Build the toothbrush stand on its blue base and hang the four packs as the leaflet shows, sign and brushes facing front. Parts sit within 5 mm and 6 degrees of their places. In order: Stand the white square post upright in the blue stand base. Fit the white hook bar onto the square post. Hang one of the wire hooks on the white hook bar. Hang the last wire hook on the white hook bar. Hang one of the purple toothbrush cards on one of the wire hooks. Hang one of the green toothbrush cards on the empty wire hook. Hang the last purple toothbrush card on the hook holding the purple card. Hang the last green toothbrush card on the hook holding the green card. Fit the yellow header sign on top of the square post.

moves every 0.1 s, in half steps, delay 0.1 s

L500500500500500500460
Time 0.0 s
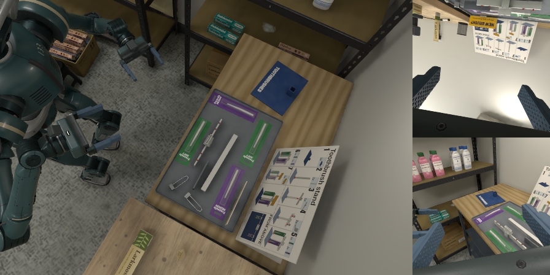C569 R445690331583517553555489417110e370731254 L463731400561514422579496561110e387768485

R500512496500500502500 L505508495504504502460
R499528492501500506500 L510518485509508505460
R500552484503502510500 L517532474517516508460
R503572476504502515500 L523542465525524513460
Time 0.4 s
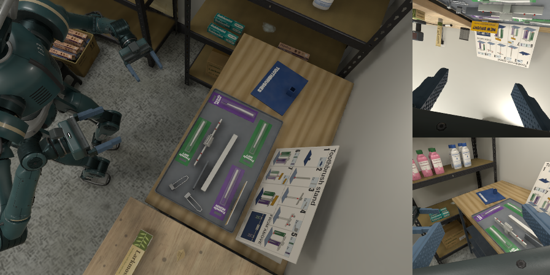C569 R445696330583520553555492417110e365733254 L465734397555522419583495555080e392766486

R504592468506504519500e446560515 L525550459532530516463
R503610462509506523500e444580529 L528558455536536517500
R499620460511506526500e433576534 L528560453538542517500
R495626461511508528500e427562533 L528560455540544515500
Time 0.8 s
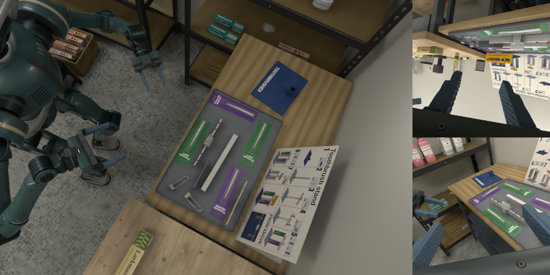C569 R446718322580529552553506415110e352747258 L471746388529548417595494530044e411758480

R487626462508510529500e427550535 L525554459537540513500
R478624465508514531500e427538535 L522546466531534512500
R468624468508518531500 L519536474523526509500
R459622471508520531500 L515528480515518506500
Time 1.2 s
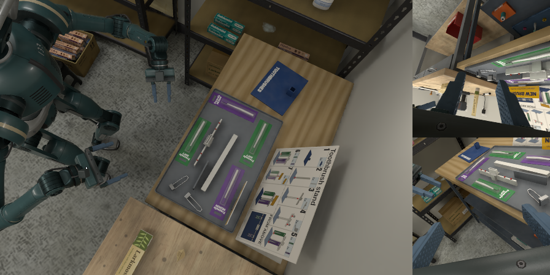C569 R441745314577543547541522411110e335757267 L476756380503568426600499504043e425751468

R451616474508520533500 L509518489510510503500
R444614477508522533500 L504506497
R438612480508524533500
R432612481506528533500
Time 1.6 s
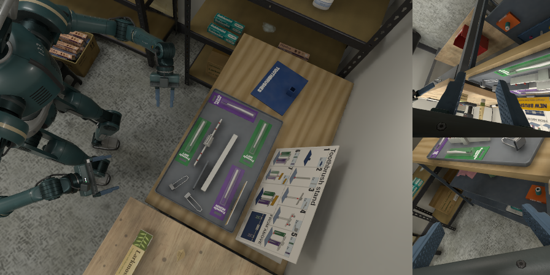C569 R430770309572558538519536409110e318760277 L477759379499571429600501499043e428750465

R428606483504528535500 L500500500
R421606486506528535500
R419602488506528535500e437486553
R417600488506528533500
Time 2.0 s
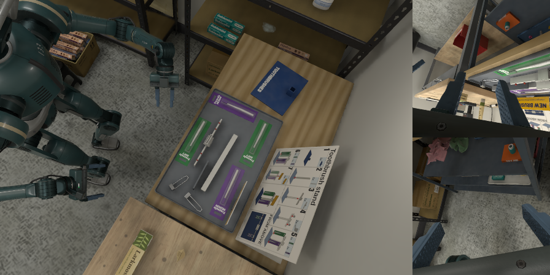C569 R413793306562574527490541409110e304759290 L477759379499571429600500499043e428750465

R415600487504526535500
R413600489502526534500
R412600491502526534500
R414598491504524535500
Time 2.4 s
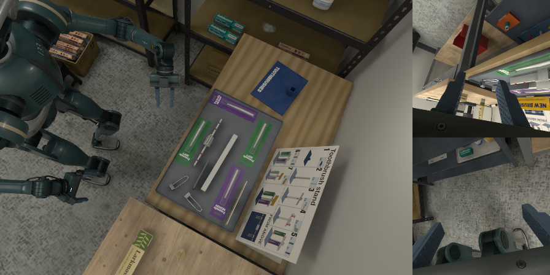C569 R394815304546587518463538415110e294756302 L477759379499571429600500499043e428750465

R423590490504522531500
R436576492503518525500
R452556494504512519500
R466542496502508512500
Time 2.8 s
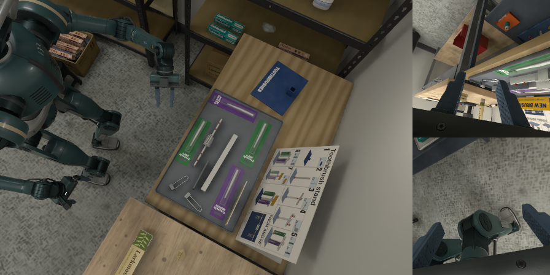C569 R380832303531594516445531422110e292756308 L477759379499571429600500499043e428750465

R482524498501504506500
R494510499
hold
hold
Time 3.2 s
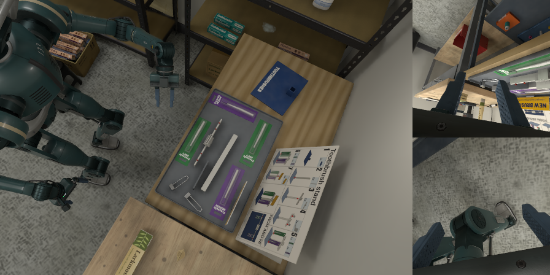C569 R378835302529594516443530424110e292757308 L477759379499571429600500499043e428750465

hold
B503501496
B512504487
B523509474
B535513461
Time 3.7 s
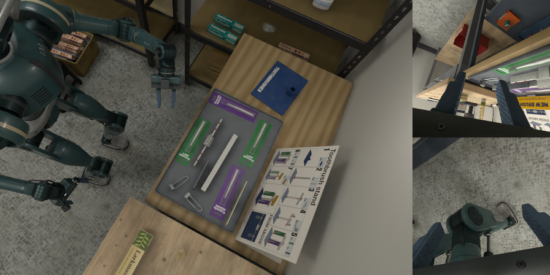C569 R380835302530594515440531426110e294757311 L481758375497571429600500495043e435750463

B545515449
B553517441
B559519435
R500500500 B562520431
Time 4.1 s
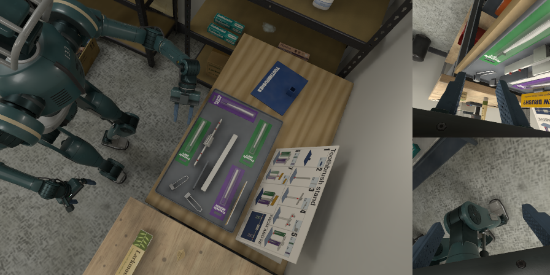C569 R388835301532594509429531437110e305757325 L500759356485571431598500479043e470750450

B562519430
B561518432
B557518436
B550516443
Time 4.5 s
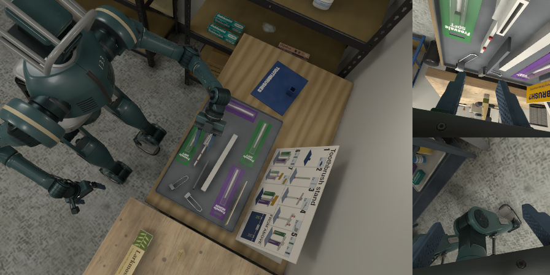C569 R397835298533594503417530453110e321757337 L519759328471571436591501459043e508750427

B541514453
B532511464
B520507477
B509503490
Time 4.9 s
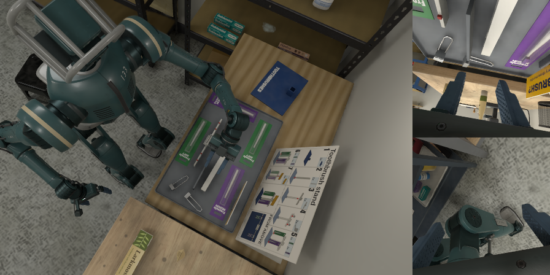C569 R402835295533594499412530462110e331757343 L526759312463571439586501449043e527750411

hold
hold
hold
hold
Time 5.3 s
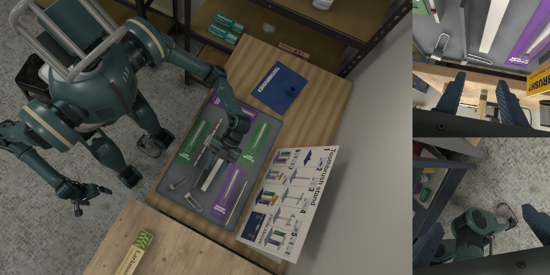C569 R402835295533594499412530463110e331757343 L526759312464571439586500449043e527750411

hold
L500526504
L497552508500498500500
L499552506
L500534502
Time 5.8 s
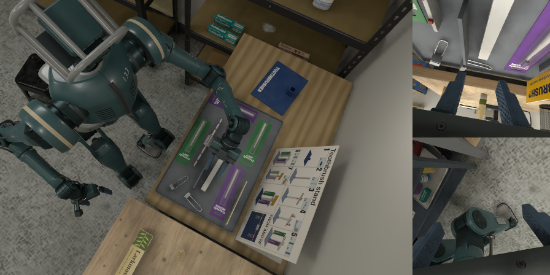C569 R402835295533594499412530463110e331757343 L526766313464571439586501450043e525753414

L500518500
hold
hold
hold
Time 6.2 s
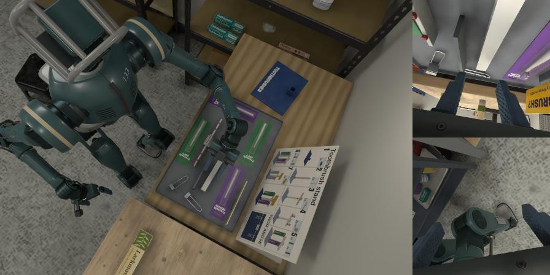C569 R402835295533594499412530463110e331757343 L526769313464571439586500450043e525754414

L499512494500500500488
L495528489
L496548487
L497558490
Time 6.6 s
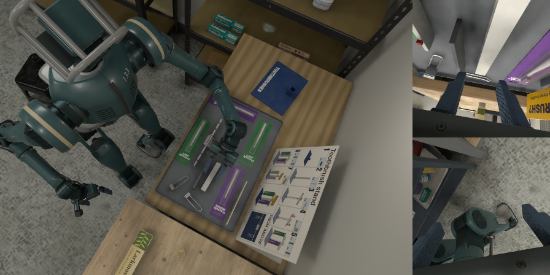C569 R402835295533594499412530463110e331757343 L525774311464571439586500450043e523756413

L499548494
L498528498
L500512500
hold
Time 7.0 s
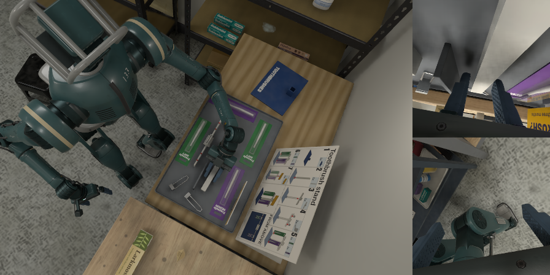C569 R402835295533594499412530463110e331757343 L525782310464571439586500450031e522758413

hold
L500500500502500500468
hold
L500500500500500500500
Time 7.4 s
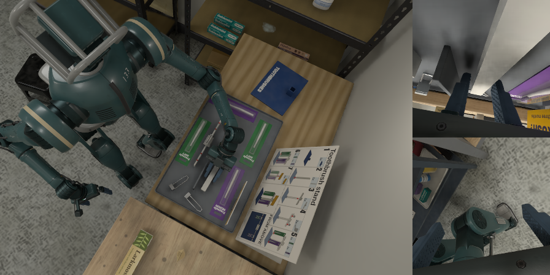C569 R402835295533594499412530463110e331757343 L525782310464571440586501450021e522758413

hold
hold
hold
L500480500
L504458500500500498500
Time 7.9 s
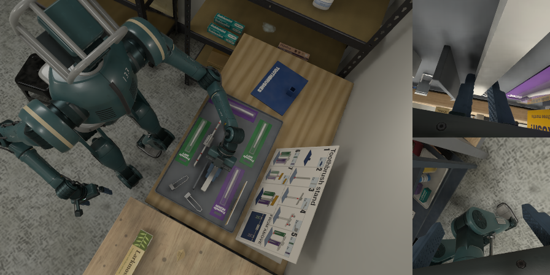C569 R402835295533594499412530463110e331757343 L525782310464571440586501450019e522757413

L518440504505500489500
L537436513511500477500
L575440527517498462500
L609450544525496449500e536438500
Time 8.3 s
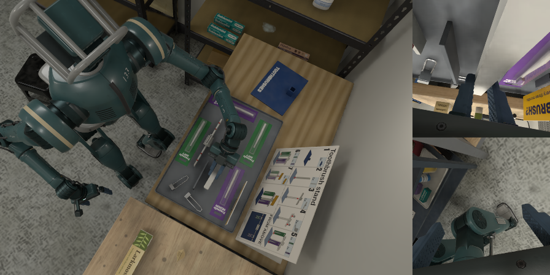C569 R402835295533594499412530463110e331757343 L531769312473577443586493450019e528748412

L624464556531494443500
L625472564535494444500
L624478574541494449500
L619482583546492453500
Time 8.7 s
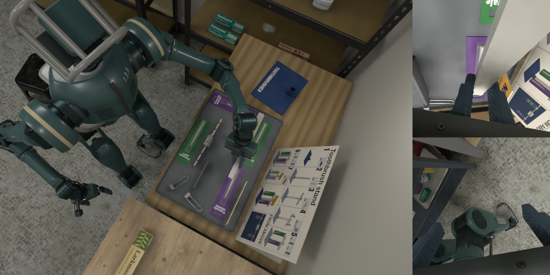C569 R402835295533594499412530463110e331757343 L557762324509592462580471448019e535735413

L614486591551490460500
L609486596553490464500
L604488602556492471500
L598490607557492477500
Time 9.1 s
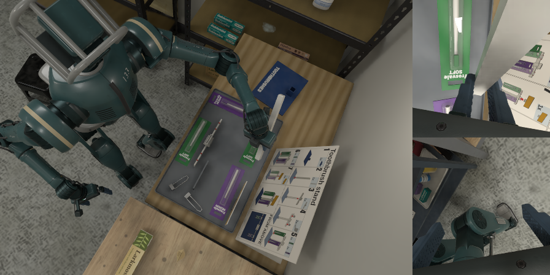C569 R402835295533594499412530463110e331757343 L581759344537593499575469442019e537725413

L587492610558490485500
L581494613558488491500e503462488
L576494614555490497500e503456488
L576494618551492498500
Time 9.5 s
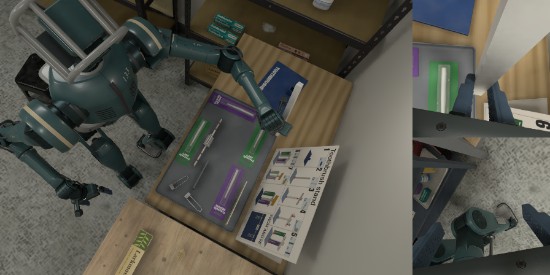C569 R402835295533594499412530463110e331757343 L600757367544581539577488438019e539716411

L572494616534496498500
L569498609516498500500
L561496596
L549496575
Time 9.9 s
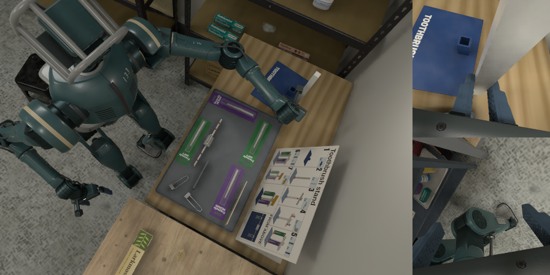C569 R402835295533594499412530463110e331757343 L615756392542571557580501440019e539714415

L538496551
L526498533
L514498518
hold
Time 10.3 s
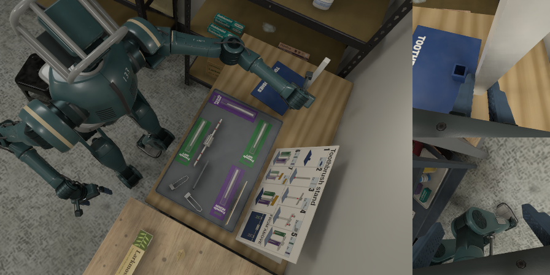C569 R402835295533594499412530463110e331757343 L622755402543571556579501439019e539713417

hold
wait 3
L498500498
hold
hold
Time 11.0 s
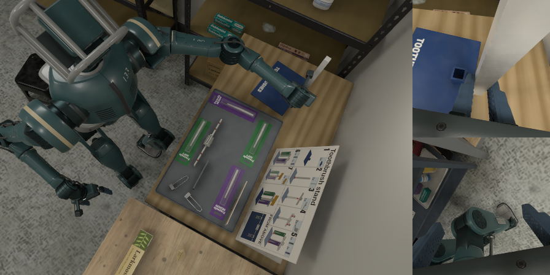C569 R402835295533594499412530463110e331757343 L622755402543571556579500439019e539713417

hold
L491504521
L484508544502500498500
L483508556502498498500
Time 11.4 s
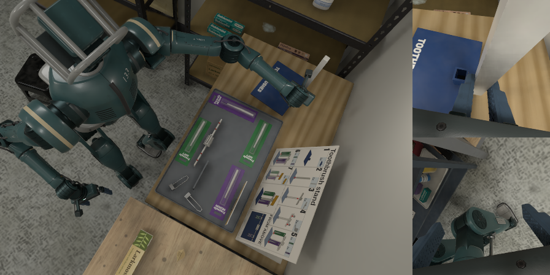C569 R402835295533594499412530463110e331757343 L621756406543570557579500439019e539714423

L484508546
L490508529
L496508514
L500508504
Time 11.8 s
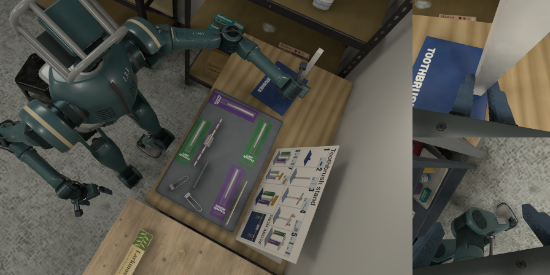C569 R402835295533594499412530463110e331757343 L619758413543570557580500440019e538715431

L500508502
L500508502
L500506502
L501504504
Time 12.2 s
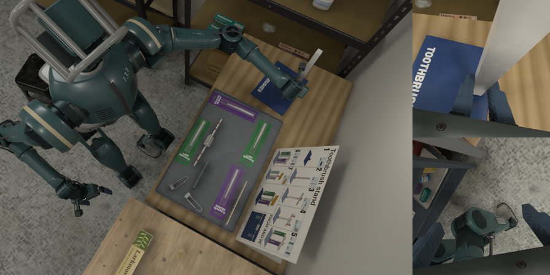C569 R402835295533594499412530463110e331757343 L619760414543570557580501440019e538715431

L501504504
L500506502
L500506500
hold
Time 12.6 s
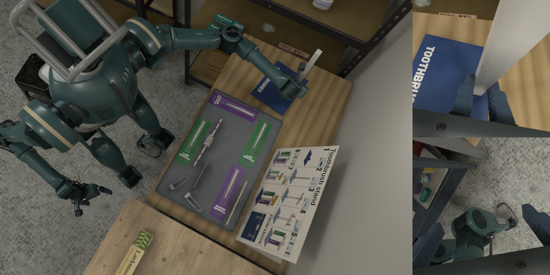C569 R402835295533594499412530463110e331757343 L619761414543570557580500440019e538716431

hold
hold
L498522500
L498542500502500500500
L498542500
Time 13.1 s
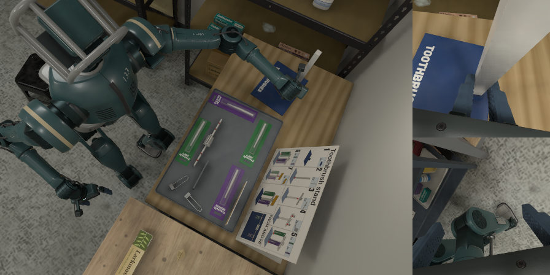C569 R402835295533594499412530463110e331757343 L619764414543570557580500440019e538718431

L498526502
L498510502
hold
hold
